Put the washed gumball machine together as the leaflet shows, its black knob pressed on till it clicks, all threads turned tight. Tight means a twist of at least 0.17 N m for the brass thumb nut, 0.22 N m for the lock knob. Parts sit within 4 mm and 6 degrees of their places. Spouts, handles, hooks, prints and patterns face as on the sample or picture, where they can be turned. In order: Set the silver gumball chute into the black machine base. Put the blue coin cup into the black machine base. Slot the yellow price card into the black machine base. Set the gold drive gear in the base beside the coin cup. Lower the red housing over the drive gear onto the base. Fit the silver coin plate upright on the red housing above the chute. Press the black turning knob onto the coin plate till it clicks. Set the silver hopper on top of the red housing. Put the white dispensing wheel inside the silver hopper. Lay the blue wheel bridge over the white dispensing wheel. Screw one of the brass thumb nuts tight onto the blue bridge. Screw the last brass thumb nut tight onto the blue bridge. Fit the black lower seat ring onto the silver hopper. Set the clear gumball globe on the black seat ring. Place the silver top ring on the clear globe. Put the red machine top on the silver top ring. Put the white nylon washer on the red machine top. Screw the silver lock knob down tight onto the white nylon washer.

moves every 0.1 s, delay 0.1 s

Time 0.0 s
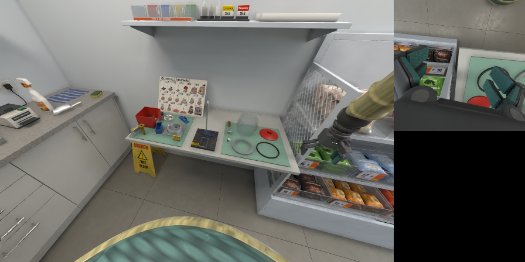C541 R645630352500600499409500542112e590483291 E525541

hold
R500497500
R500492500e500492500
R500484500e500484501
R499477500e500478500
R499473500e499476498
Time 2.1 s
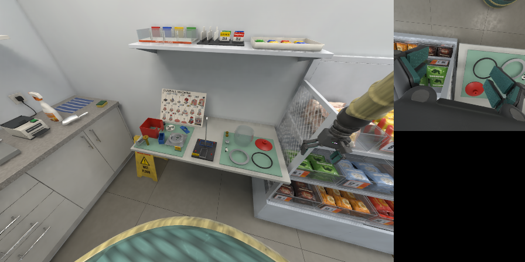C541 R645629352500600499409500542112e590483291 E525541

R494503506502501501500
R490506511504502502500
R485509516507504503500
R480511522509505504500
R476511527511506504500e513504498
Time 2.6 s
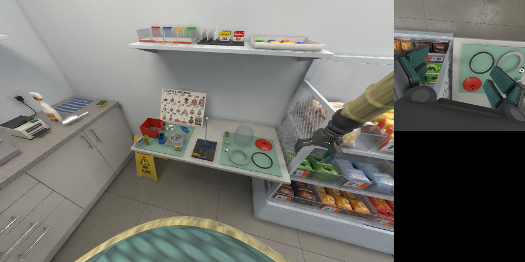C541 R640633357497600507411494546112e593484291 E525541

R472511531513508505500e515505498
R468510534514510506500e519506496
R467507536515513507500e523507494
R466504536516515508500e526508492
R465501536515517508500e529509491
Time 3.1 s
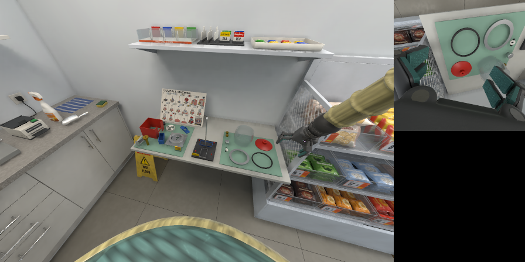C541 R624638375491594532423473558112e601487290 E525541

R466498534514519509500e530510491
R468494531514521509500e532511489
R470491526512523509500
R473489520509525510500
R476486514506526510500e535515486
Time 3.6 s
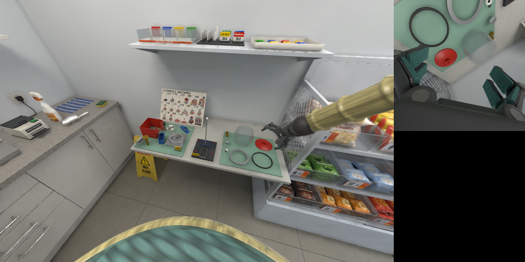C541 R607636391494583555454449573112e614492286 E525541

R478486506504526510500e535516485
R479486499501525510500e534517485
R481485492498525510500e533518485
R482484484495524510500e530517484
R481484478492522510500e527516484
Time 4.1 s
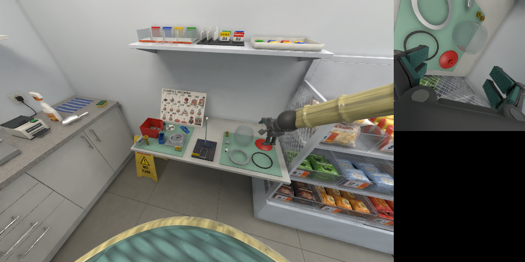C541 R596629391508582556503443582112e630500279 E525541

R480484473490520509500e525516485
R481483469488518508500e524515485
R482482465487516508500e522514485
R482481463487513508500e521514485
R483480463487511507500e519513486
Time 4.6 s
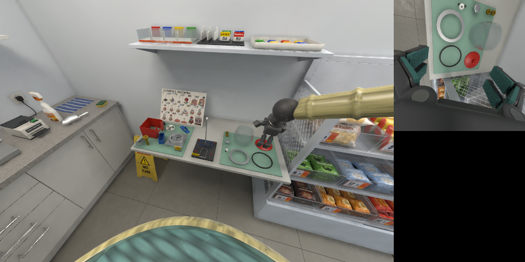C541 R586619375510593535540464584112e644508271 E525541

R484480463486509506500e517513487
R486480464486507505500e515512488
R488480466488505505500e513511489
R490481469489504504500e511509490
R492484473490503504500e509508492
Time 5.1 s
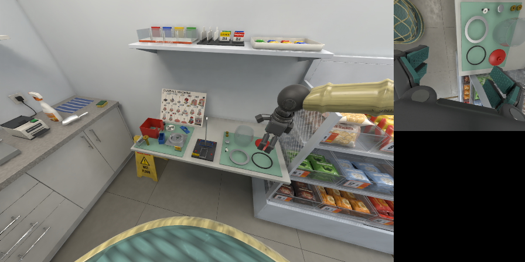C541 R579608355504599512554487583112e653514263 E525541

R493487478492502503500e507507494
R495489484494501502500e505505495
R496493489495501501500e502503498
R498496494e501502500
R499498498
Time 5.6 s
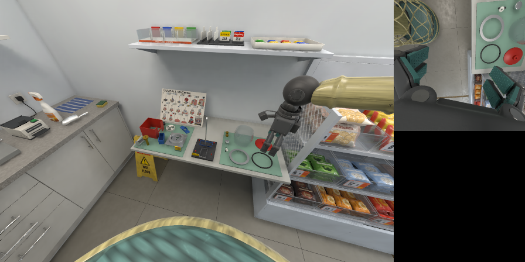C541 R576602346500600501557499582112e656517259 E525541

hold
hold
B500500502
B499500507
B498500514
B498500521
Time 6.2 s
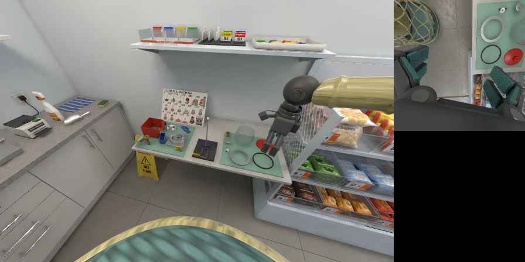C541 R576602345500600500557500582112e657517258 E525541

R498500501 B497500529
B496500536
B495500543
B494500549
R498500500 B493500555
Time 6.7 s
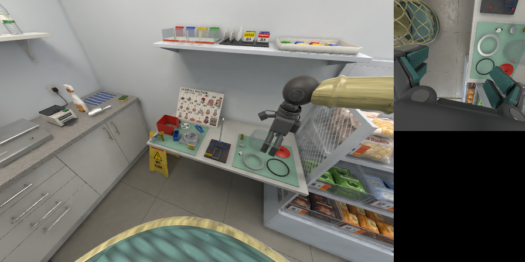C541 R576602346500600500557500582112e657517257 E525541

B493500561
B492500566
R499500501 B491500571
B491499574
B491499578
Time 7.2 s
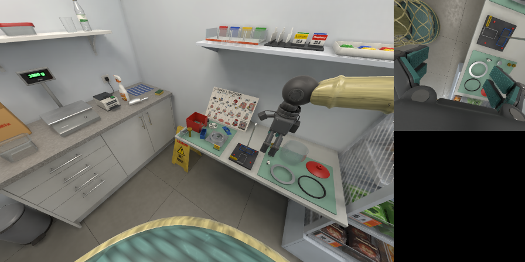C541 R576602346500600500557500582112e658517256 E525541

B490499581
B490499582
R499499500 B490499584
B490499585
B490499585
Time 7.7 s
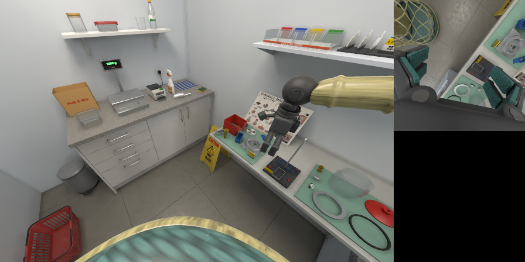C541 R576602346500600500557500582112e658517255 E525541

R499500500 B490499584
B490499583
B490499582
B491499579
B491499576
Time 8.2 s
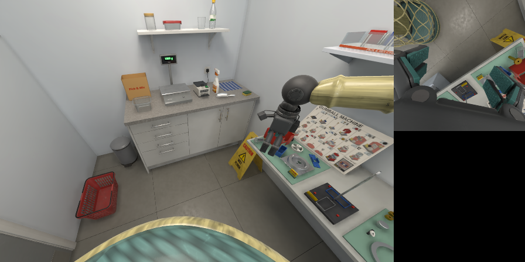C541 R575602346500600500557500582112e658517256 E525541

B491499572
B492499567
B493499562
B493499557
R501500499 B494499552
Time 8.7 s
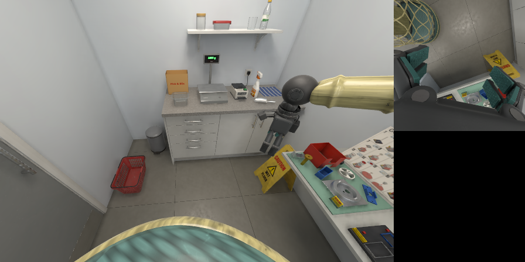C541 R575602346500600500557500582112e657517257 E525541

B495499546
B496499539
B496499532
B497500525
B498500517
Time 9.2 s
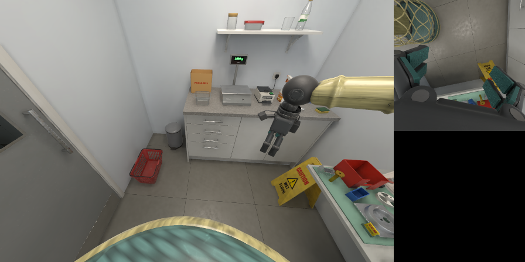C541 R576602346500600500557500582112e657517258 E525541

R501500499 B499500510
B501500504
B506500500
B513500499
B520500499
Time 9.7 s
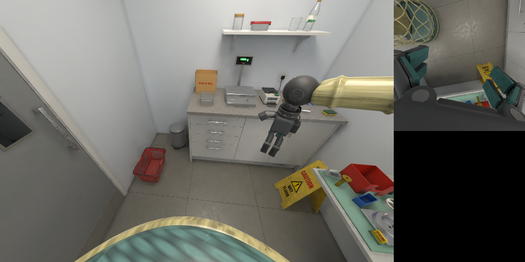C541 R576602346500600501557499582112e657517260 E525541

B528500499
B535500499
B542500499
B547500498
B553500497
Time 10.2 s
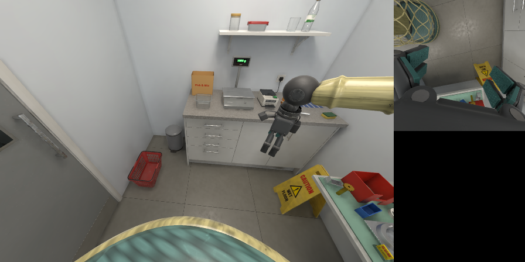C541 R576602346500600501557499582112e656517258 E525541

B557500496
B561500495
B564499495
B566499494
B567500496
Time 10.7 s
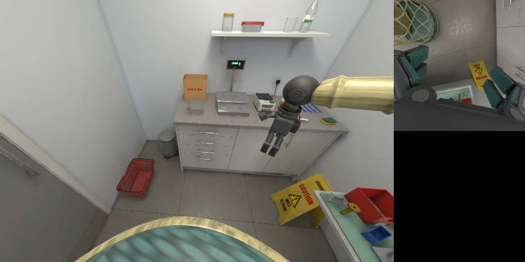C541 R576602345500600500557500582112e655517257 E525541

B567500496
B567500494
B565499494
B562500495
R500499499 B558500497
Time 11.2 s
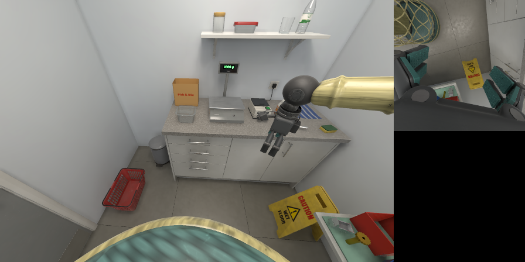C541 R576602345500600500557500582112e655517257 E525541

B554500496
B549500495
B544500496
B537500496
B530500497
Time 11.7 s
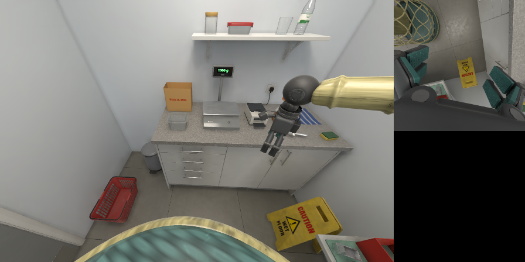C541 R576602345500600500557500582112e655517257 E525541

R498499499500500500500 B523500498
B515500499
B507500499
R499499498 B502500496
B499500488
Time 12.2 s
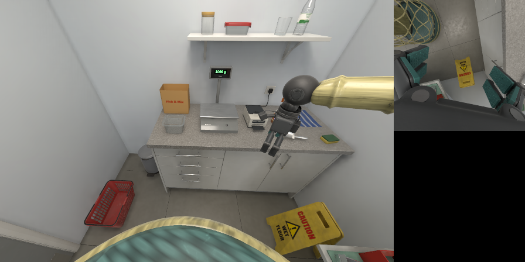C541 R576602345500600500557500582112e656517259 E525541

B496500478
R501500499 B495500469
B494500460
B493500451
R500499499 B492500443
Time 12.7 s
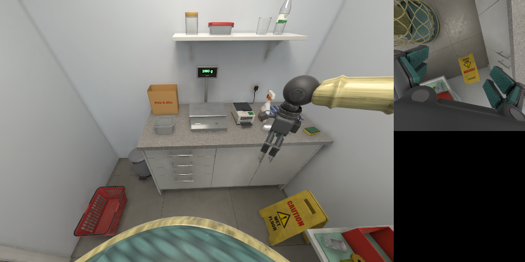C541 R576602345500600500557500582112e656517262 E525541

B491500436
B491500430
R500500499 B490500425
B489501422
B488501419
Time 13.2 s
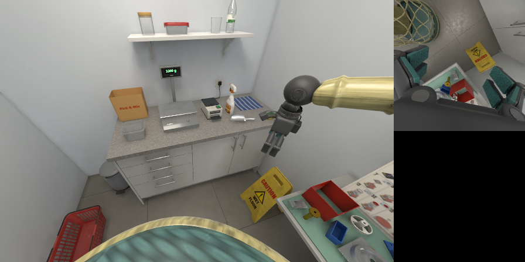C541 R576602345500600500557500582112e656517264 E525541

R499499499 B488501418
B489501418
B489501418
B489501421
B489501425
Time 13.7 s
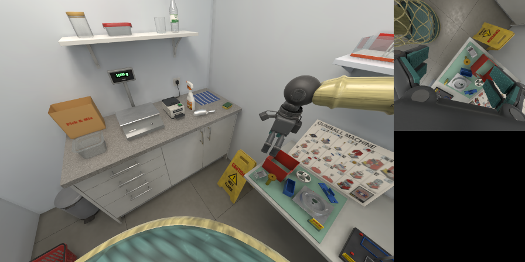C541 R577602345500600500557500582112e656518264 E525541

B490501430
B491500436
B492500443
B493500450
R498500501 B494500458
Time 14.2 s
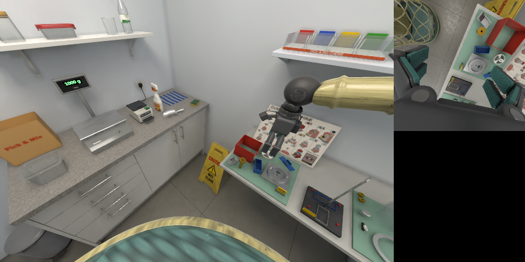C541 R577602345500600500557500582112e656518262 E525541

B495500468
B497500478
B498500488
R498500502
hold
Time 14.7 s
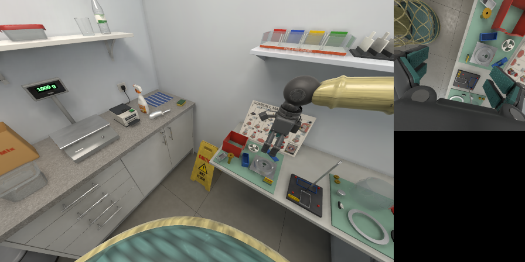C541 R576602345500600500557500582112e657518259 E525541

hold
R500500500
hold
hold
hold
